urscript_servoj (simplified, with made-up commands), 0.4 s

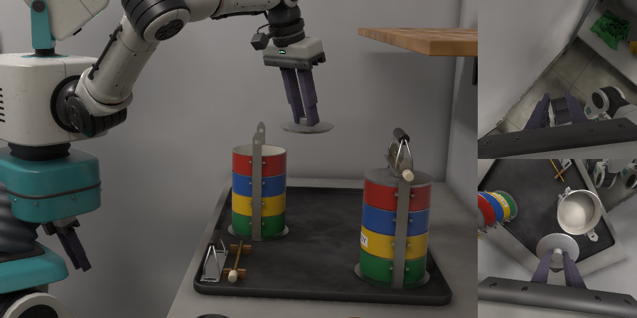R joints 16 128 -7 103 -56 75 12, 395 -478 1063, 31 -3 -95, 9 100 0, 29. L joints -46 8 -10 134 7 -68 9, 211 158 589, 29 -22 -93, -6 -98 21, 40. Torso joints 268. Base. Camera -541 -1242 1265, 68 70 -24, 72 -70 0
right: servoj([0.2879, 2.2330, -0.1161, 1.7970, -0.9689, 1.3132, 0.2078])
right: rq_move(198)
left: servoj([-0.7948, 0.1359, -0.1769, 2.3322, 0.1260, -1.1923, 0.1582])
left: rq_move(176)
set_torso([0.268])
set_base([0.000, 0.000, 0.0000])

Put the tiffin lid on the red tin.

right: servoj([0.6007, 2.3020, -0.1865, 1.9776, -0.8904, 1.4610, 0.2759])
right: rq_move(255)
left: servoj([-0.7948, 0.1357, -0.1769, 2.3338, 0.1260, -1.1938, 0.1585])
